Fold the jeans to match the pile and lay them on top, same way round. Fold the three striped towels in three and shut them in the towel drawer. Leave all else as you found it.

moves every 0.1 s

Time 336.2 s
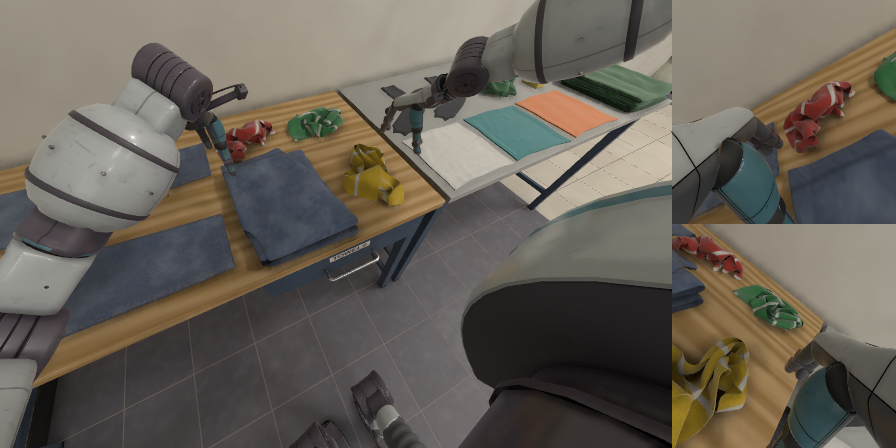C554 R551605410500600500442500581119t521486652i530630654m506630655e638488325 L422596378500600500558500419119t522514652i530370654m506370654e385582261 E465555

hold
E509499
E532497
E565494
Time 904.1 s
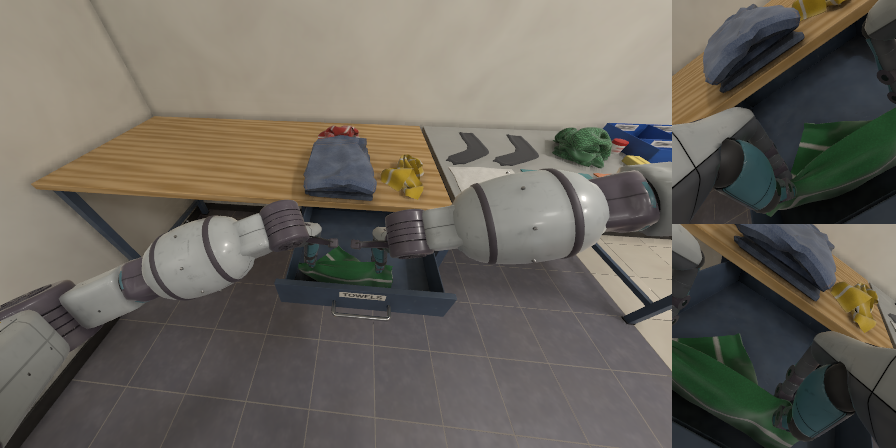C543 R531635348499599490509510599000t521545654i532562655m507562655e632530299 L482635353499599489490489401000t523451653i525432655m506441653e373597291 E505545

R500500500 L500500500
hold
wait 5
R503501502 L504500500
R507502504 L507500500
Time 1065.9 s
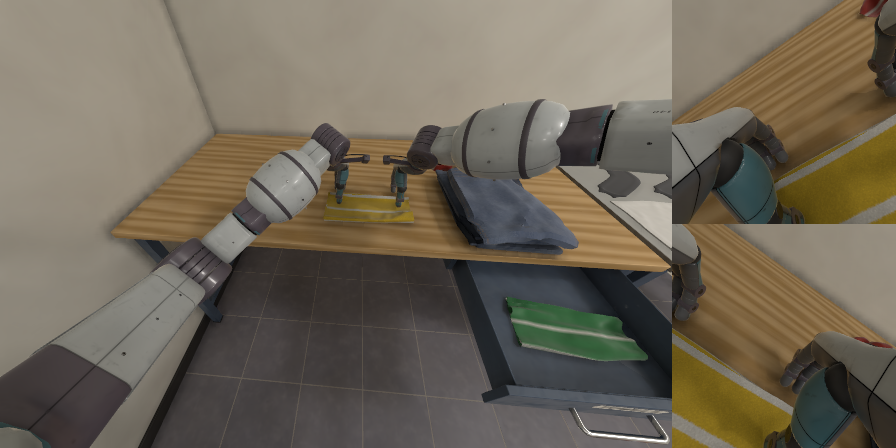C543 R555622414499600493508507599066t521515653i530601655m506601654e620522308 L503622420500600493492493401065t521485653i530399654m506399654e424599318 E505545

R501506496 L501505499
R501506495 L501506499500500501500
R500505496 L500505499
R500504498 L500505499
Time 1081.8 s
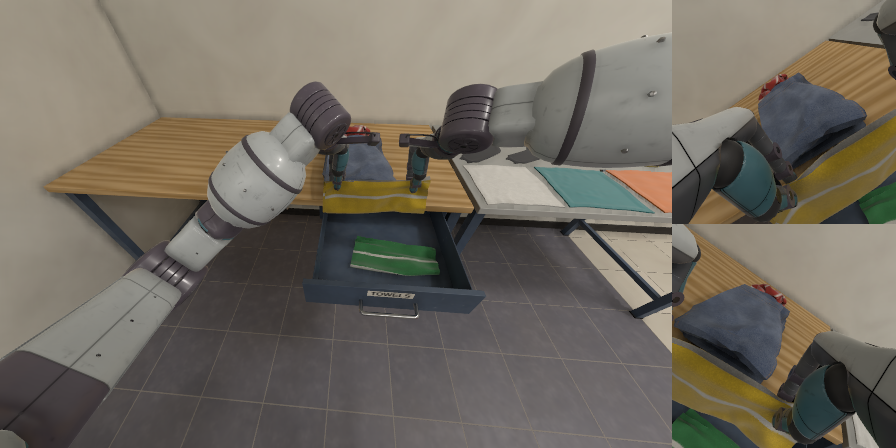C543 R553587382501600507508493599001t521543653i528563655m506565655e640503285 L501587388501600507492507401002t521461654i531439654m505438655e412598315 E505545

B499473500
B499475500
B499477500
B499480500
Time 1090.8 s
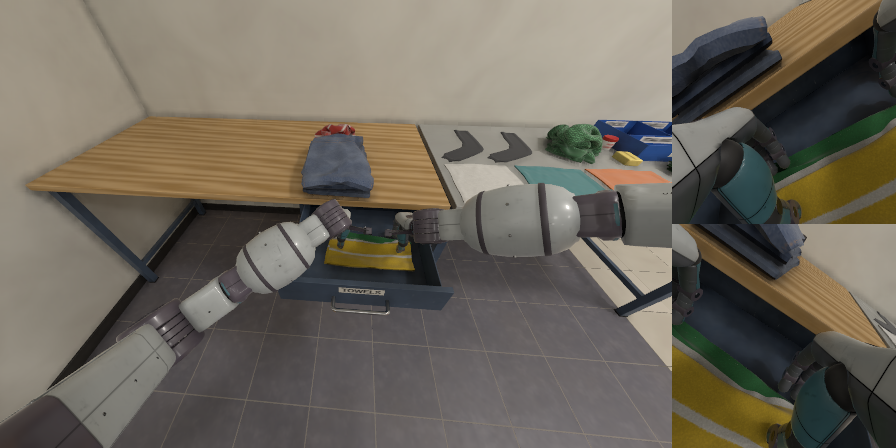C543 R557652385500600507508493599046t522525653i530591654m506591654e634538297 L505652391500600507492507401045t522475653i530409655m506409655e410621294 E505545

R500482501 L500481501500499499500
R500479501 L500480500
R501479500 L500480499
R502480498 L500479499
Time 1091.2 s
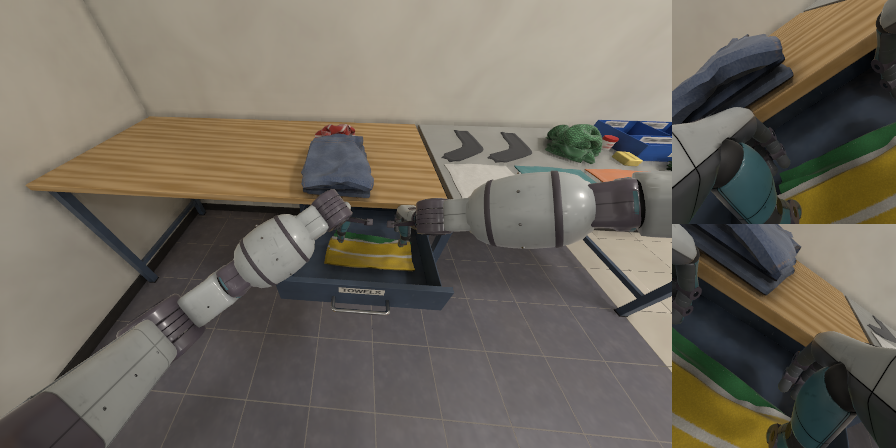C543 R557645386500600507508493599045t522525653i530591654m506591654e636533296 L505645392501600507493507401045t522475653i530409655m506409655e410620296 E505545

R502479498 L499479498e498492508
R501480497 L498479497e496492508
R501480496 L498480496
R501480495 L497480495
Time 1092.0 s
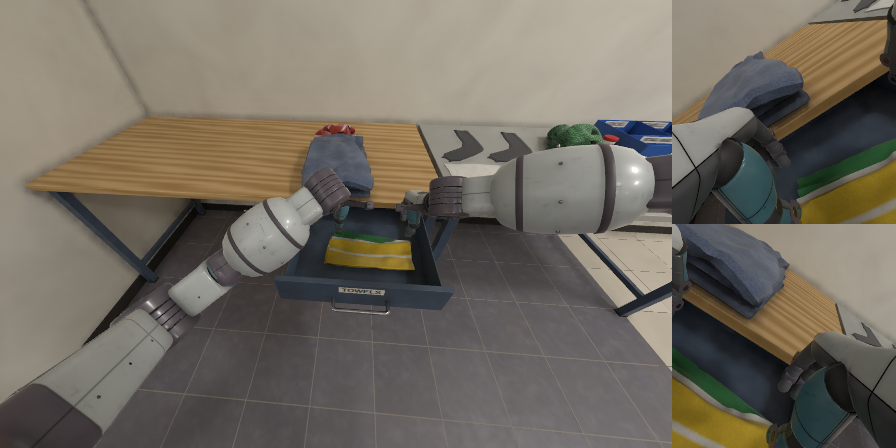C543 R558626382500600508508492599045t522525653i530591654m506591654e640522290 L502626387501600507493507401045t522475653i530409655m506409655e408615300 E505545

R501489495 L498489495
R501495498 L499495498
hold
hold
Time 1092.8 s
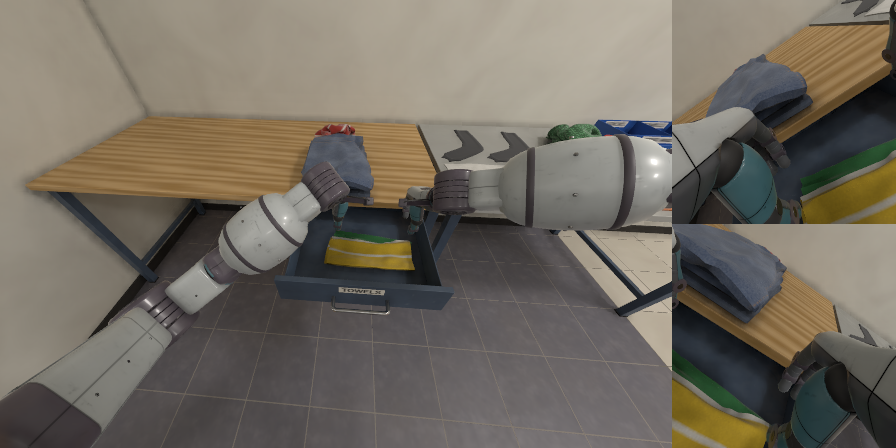C543 R559621380501600507508493599045t522525653i530591654m506591654e642519288 L502622385501600507492507401045t522475653i530409655m506409655e407614300 E505545

R510473499501502500500 L498472494502502499500
R513465499501502500500e511487483 L497466492502502498500
R516462499501502500500 L496463492502502498500
R517464500501503500500 L496464493502503498500
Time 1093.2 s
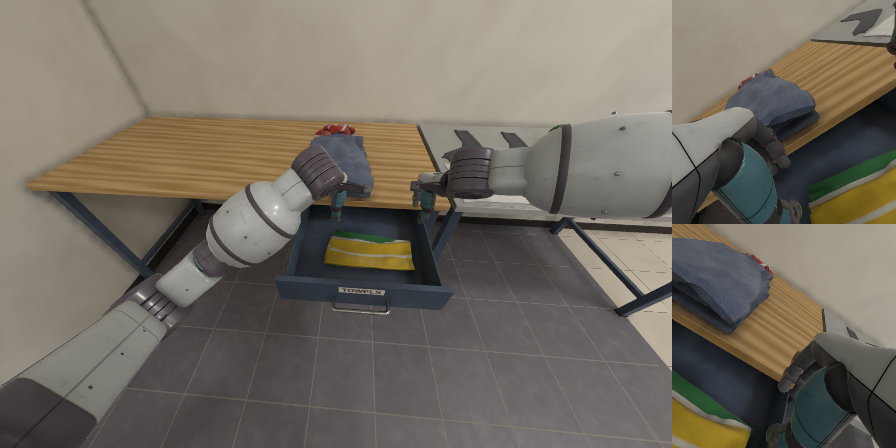C543 R565608380501600509511491599045t522525653i530591654m506591654e646514281 L501608383504599510490511401045t522475653i530409655m506409655e405610303 E505545

R518465501501503499500 L495465496502503498500
R519467501501502499500 L495466497502502498500e494487507
R521468501501503499500 L494468498503503497500
R523470501501504500500e510495482 L494468498503504496500
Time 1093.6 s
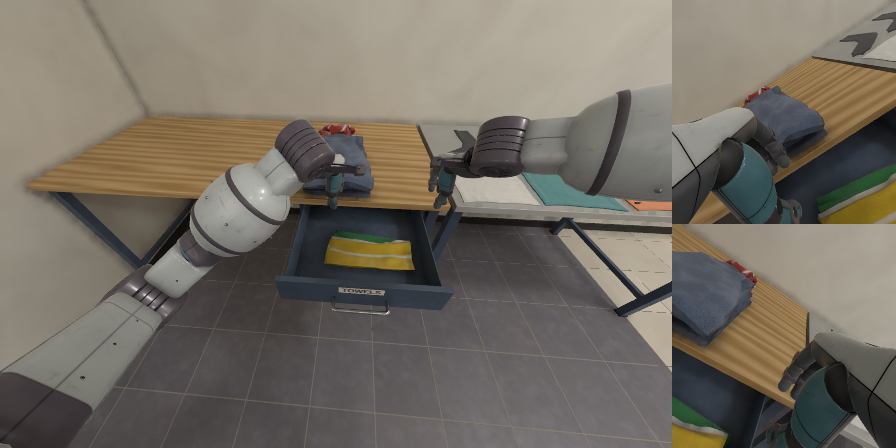C543 R573594381502599511515489598045t522525653i530591654m506591654e650508274 L499594381508599514486515402045t522475653i530409655m505409655e402606305 E505545

R525471502501504500500 L493470499503505496500
R526472502502503500500 L494470499503505496500
R528472502502503499500 L493472499503505495500
R529474502501503499500 L493472499503505495500
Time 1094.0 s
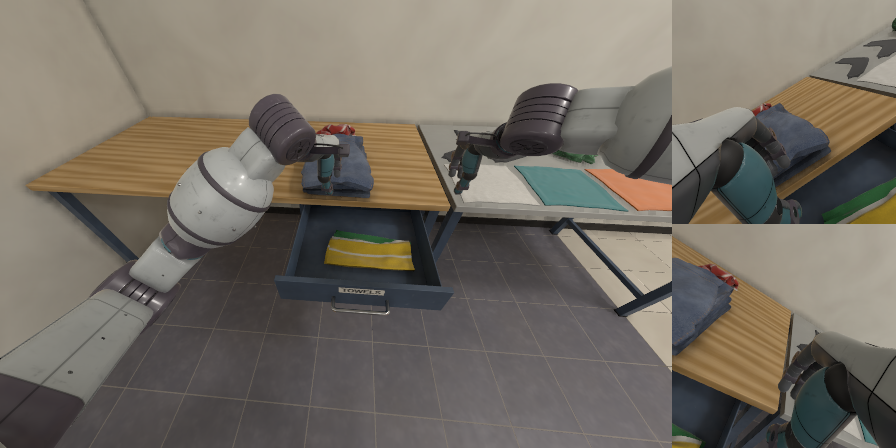C543 R584582381503599513520487597045t522525653i530591654m506591654e654507265 L496581381515597518480521404045t522475653i530409655m505409655e399603306 E505545

R531474503501504499500 L492472499503504495500
R532475503502504499500 L492473499503504495500
R534476503502504499500 L492475500503505495500
R534478503502503500500e508502482 L492476500503505495500
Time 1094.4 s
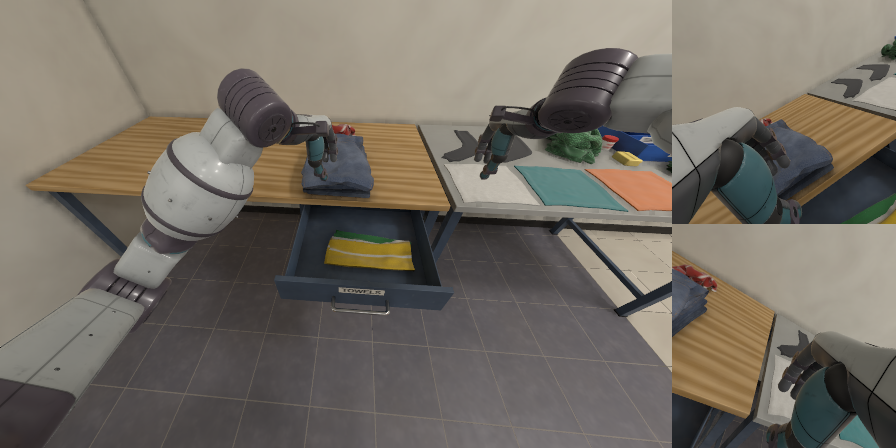C543 R598571383505599515525484596045t522525653i530591654m506591654e658505257 L493570381523595521475527407045t522475653i530409655m505409655e395600306 E505545

R529483504501503500500e507504486 L493480500503504496500
R521488503 L495487499502502497500
R511494502500501499500 L497494500501501499500
hold
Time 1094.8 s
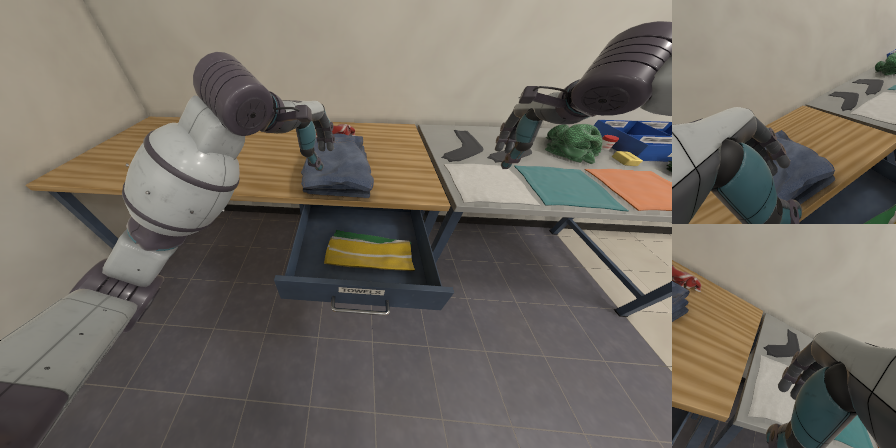C543 R607566384505599516527483595045t522525653i530591654m506591654e660506253 L491563380528593523473531409045t522475653i530409655m505409655e393599305 E505545

hold
hold
hold
B500501500
B501504500
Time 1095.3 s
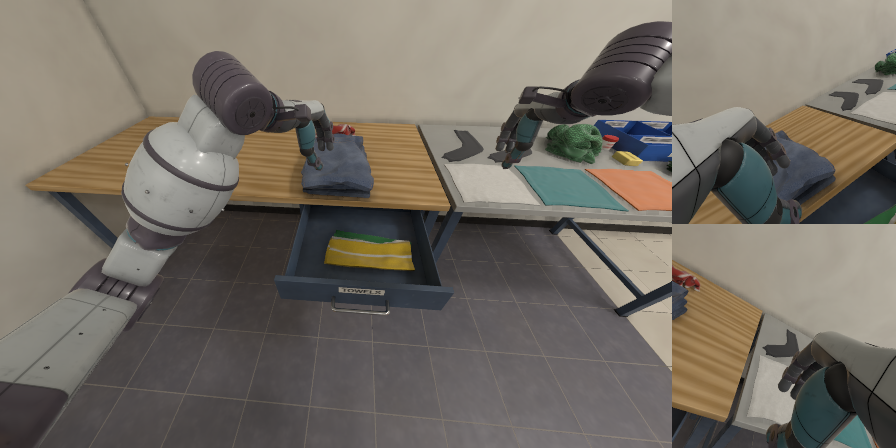C543 R607566384505599516528483595045t522525653i530591654m506591654e660506253 L491563381528593523473531409045t522475653i530409655m505409655e393599305 E505545

L500500500 B501507500
B502510500
B502513500
B503516500
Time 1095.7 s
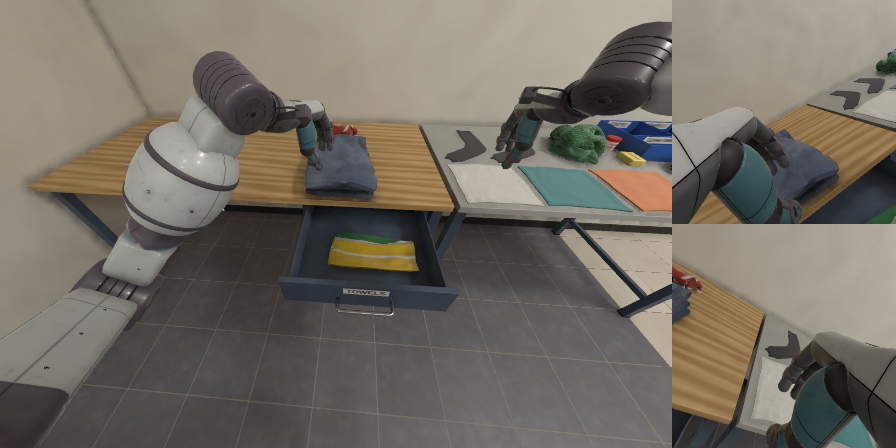C543 R607566384505599516528483595045t522525653i530591654m506591654e660506253 L491563381528593523473531409045t522475653i530409655m505409655e393599305 E505545

B504518500
B504521500
B504523500
B505526500
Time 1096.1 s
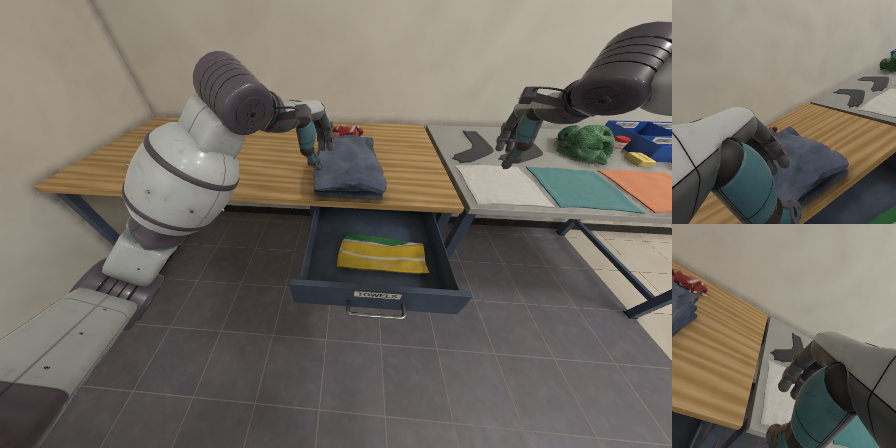C543 R607566384505599516528483595045t522525653i530591654m506591654e660506253 L491563381528593523473531409045t522475653i530409655m505409655e393599305 E505545

B505528501
B505530501
B506532500
B507534500
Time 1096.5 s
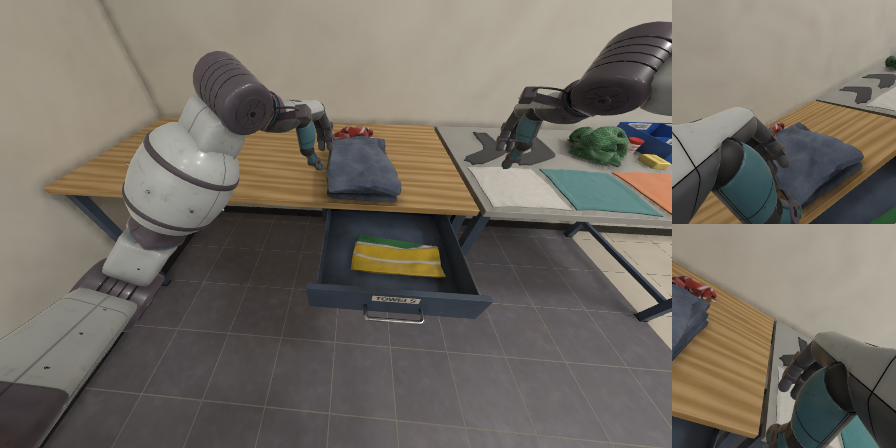C543 R607566384505599516528483595045t522525653i530591654m506591654e660506253 L491563381528593523473531409045t522475653i530409655m505409655e393599305 E505545

B507535500
B507536500
B507538500
B507539500
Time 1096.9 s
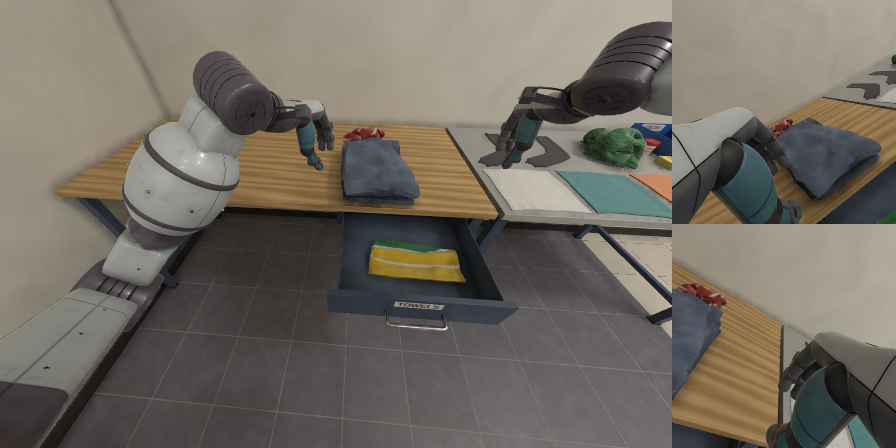C543 R607566384505599516528483595045t522525653i530591654m506591654e660506253 L491563381528593523473531409045t522475653i530409655m505409655e393599305 E505545

B507540501
B507540501
B507541500
B508541500
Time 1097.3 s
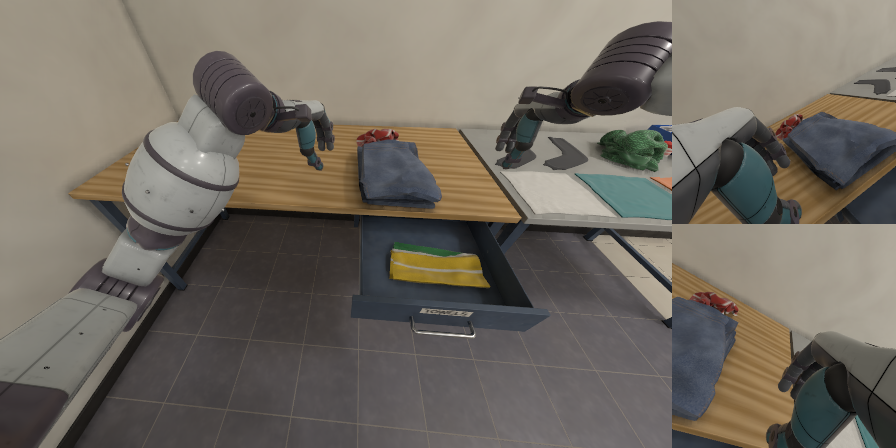C543 R607566384506599516528483595045t522525653i530591654m506591654e660506253 L491563381528593523473531409045t522475653i530409655m505409655e393599305 E505545

B508541500
B508540500
B507540500
B507539501
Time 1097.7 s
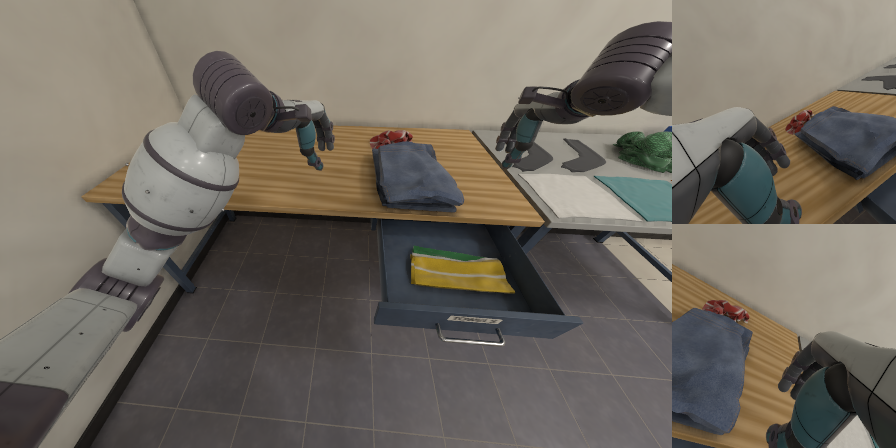C543 R607566384506599516528483595045t522525653i530591654m506591654e660506253 L491563380528593523473531409045t522475653i530409655m505409655e393599305 E505545

B507538501
B507537500
B507536500
B506535500
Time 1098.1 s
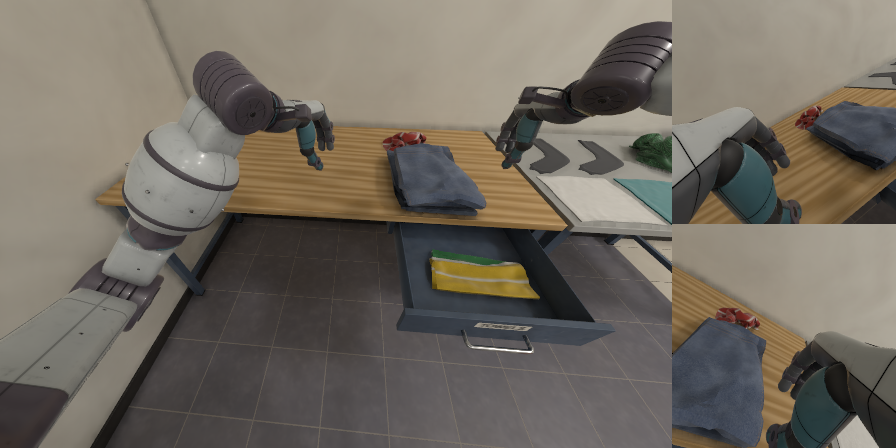C543 R607566384506599516528483595045t522525653i530591654m506591654e660506253 L491563381528593523473531409045t522475653i530409655m505409655e393599305 E505545

B506533500
B506531500
B506529500
R501501500 B505527500
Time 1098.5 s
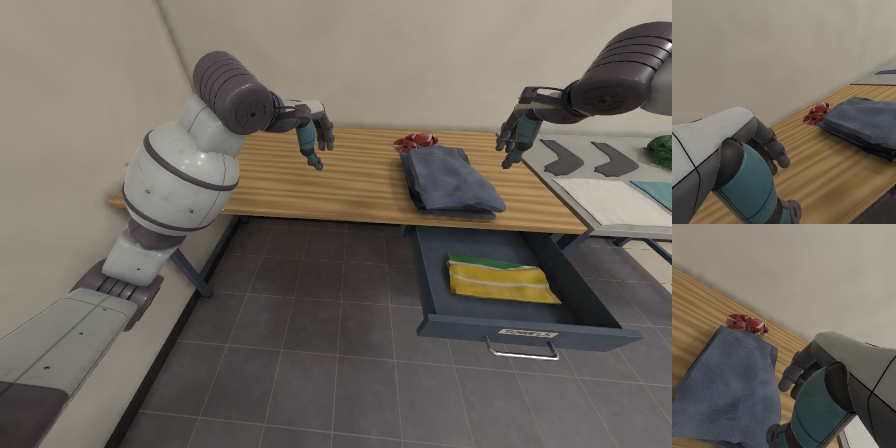C543 R607565384506599516528483595045t522525653i530591654m506591654e660506253 L491563381528593523473531409045t522475653i530409655m505409655e393599305 E505545

B504524500
B504522501
B504520501
B503517500
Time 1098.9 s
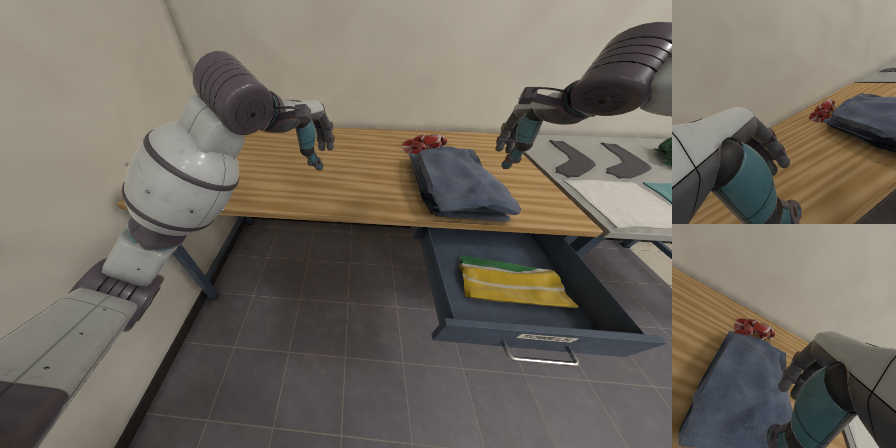C543 R607566384506599516528483595045t522525653i530591654m506591654e660506253 L491563381528593523473531409045t522475653i530409655m505409655e393599305 E505545

B502514500
B502511500
B502508500
B501505500
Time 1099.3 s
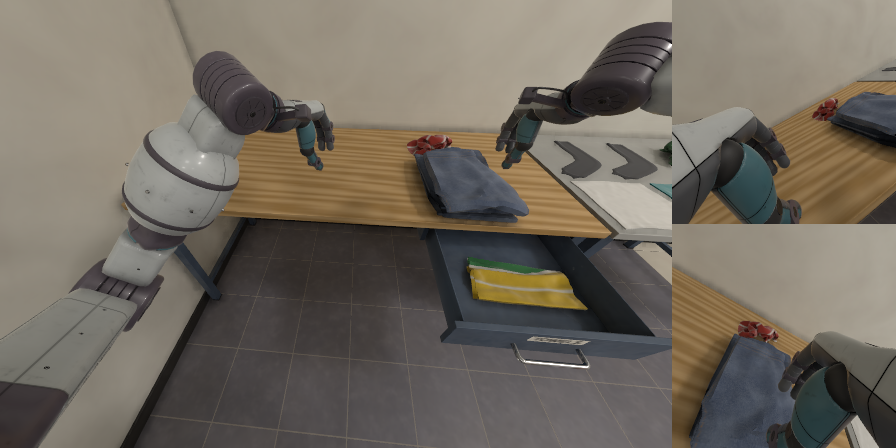C543 R607566384506599516528483595045t522525653i530591654m506591654e660506253 L491563381528593523473531409045t522475653i530409655m505409655e393599305 E505545

hold
B505502500
B516505500
B529509499
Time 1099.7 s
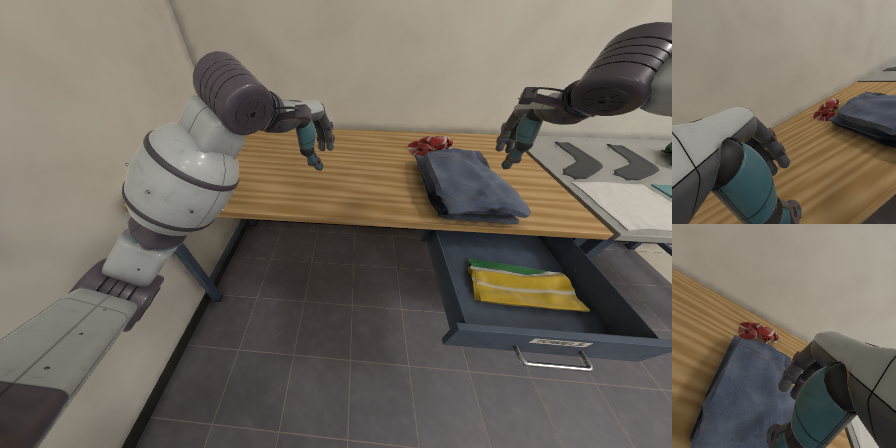C543 R607565384505598517528483595045t522525653i530591654m506591654e659506255 L491563381528593524473531409045t522475653i530409655m505409655e393599307 E505545

B541513499
B551516500
R499502504500500500500 B558517500
B561518499
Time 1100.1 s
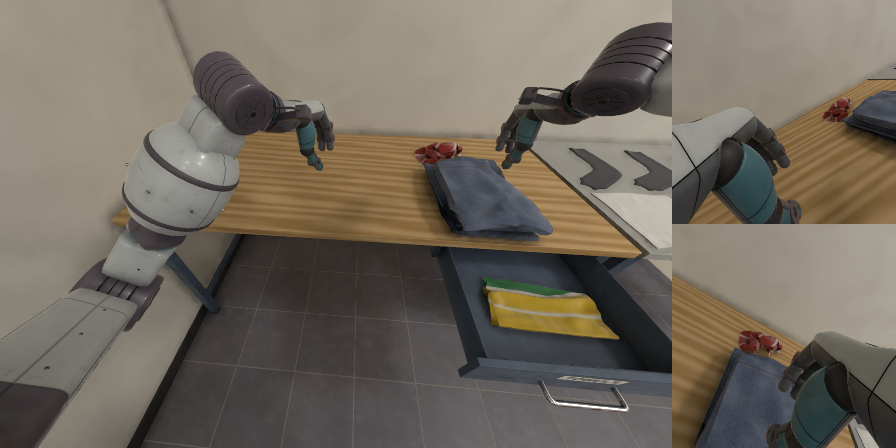C543 R607566384506598516528483595045t522525653i530591654m506591654e660506253 L491563381528593523473531409045t522475653i530409655m505409655e393599305 E505545

B561518499
B558518499
R500500499 B552516499
B544513499
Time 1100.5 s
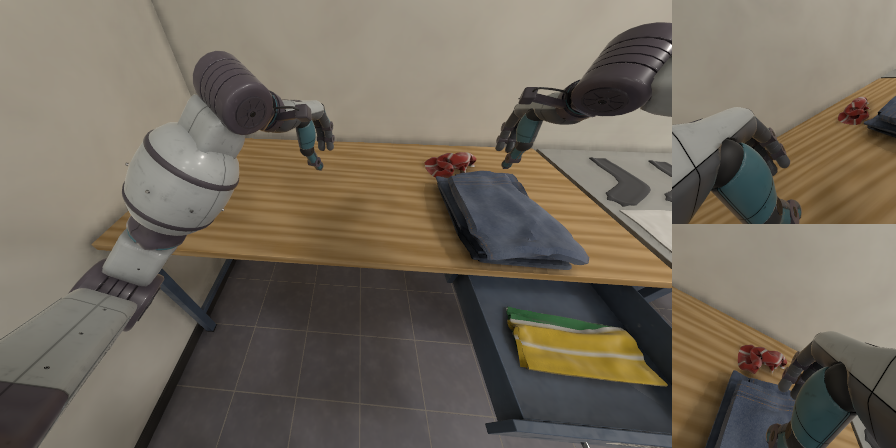C543 R607566384505599516528483595045t522525653i530591654m506591654e660506252 L491564380528593523473530409045t522475653i530409655m505409655e393599305 E505545

B533510500
B521506500
hold
hold
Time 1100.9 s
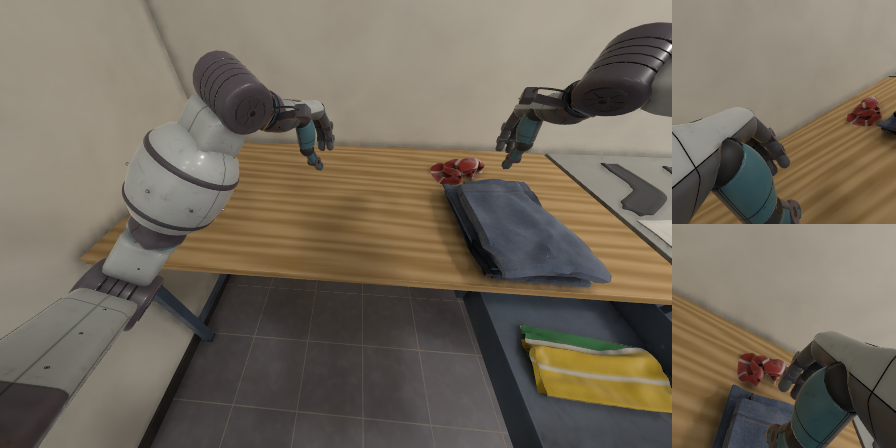C543 R607566384506599516528483595045t522525653i530591654m506591654e660506252 L491564380528593523473530409045t522475653i530409655m505409655e393599304 E505545

hold
hold
hold
hold
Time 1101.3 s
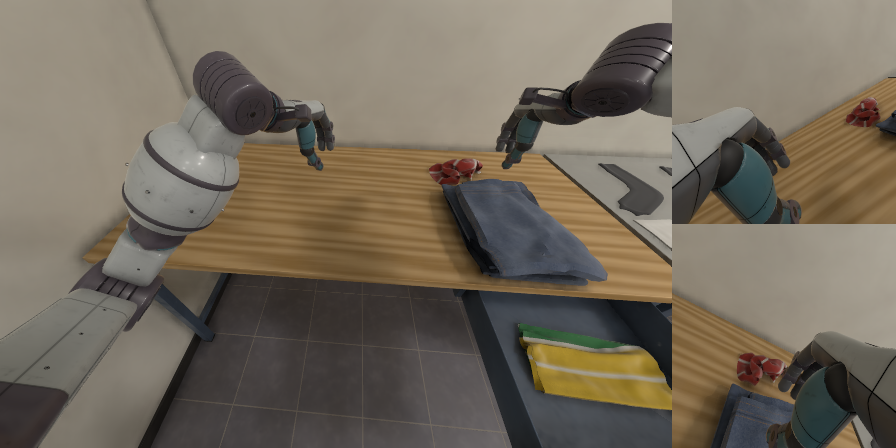C543 R607566384505598517528483595045t522525653i530591654m506591654e660506253 L491563381528593523473531409045t522475653i530409655m505409655e393599305 E505545

hold
hold
hold
hold
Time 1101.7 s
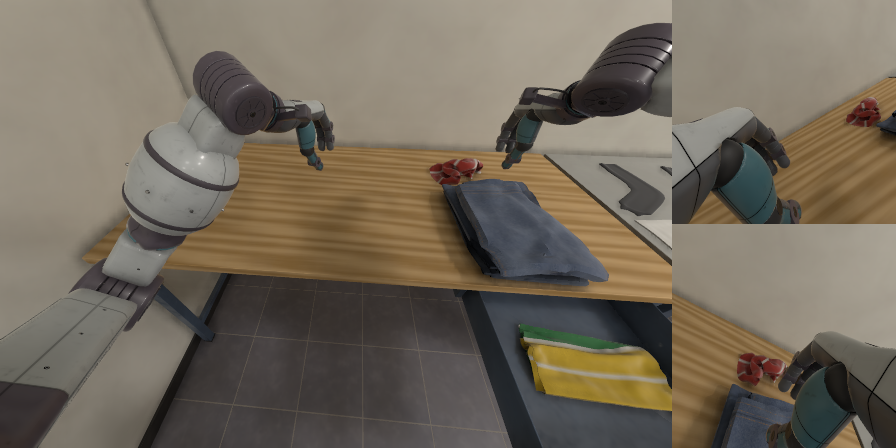C543 R607566384505598517528483595045t522525653i530591654m506591654e660506253 L491563381528593523473531409045t522475653i530409655m505409655e393599306 E505545

hold
B505500500
B518499500
B534499500
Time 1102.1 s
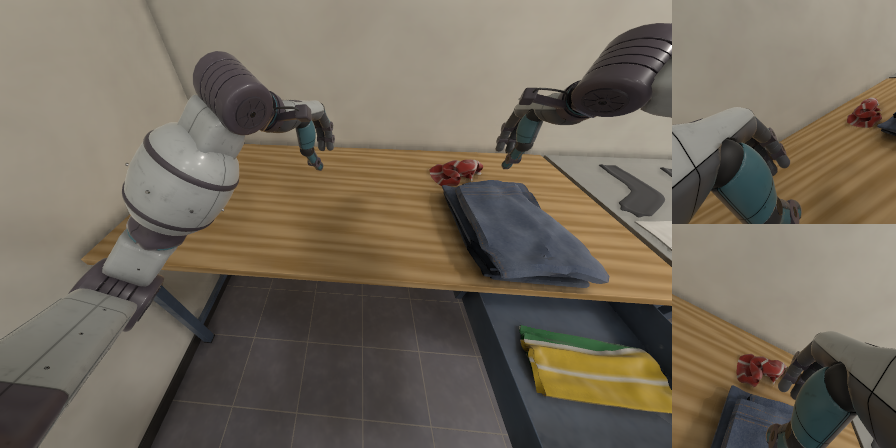C543 R607565384505598517528482594045t522525653i530591654m506591654e660506255 L491563381528593523473531409045t522475653i530409655m505409655e393599308 E505545

B545498501
B547498501
B538499501
B521500500
